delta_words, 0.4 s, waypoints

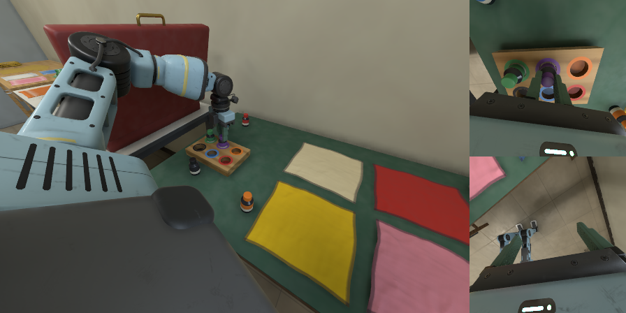R 413 262 -270, 1 100 1, 61 0 -79, 110. L -51 369 570, 0 100 0, 62 0 -78, 24. Base. Head 52 40. Camera 448, 0 64 77, 100 0 0

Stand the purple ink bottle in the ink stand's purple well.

R right 0 L down 1 open 27 B500500500 E500500
